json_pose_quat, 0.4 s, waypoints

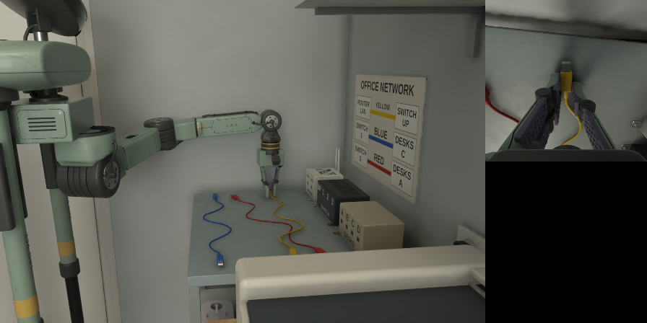R 727 342 21, 0 0 -100, 100 6 0, 14. Base. Camera 471 -937 441, 12 96 -23, 99 -13 -2
{"arm": {"position": [0.727, 0.342, 0.021], "rotation": [0.002, -0.687, -0.727, 0.000], "gripper": 0.014}, "base": [0.000, 0.000, 0.000]}

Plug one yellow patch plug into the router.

{"arm": {"position": [0.732, 0.336, 0.041], "rotation": [0.002, -0.726, -0.688, 0.001], "gripper": 0.000}}
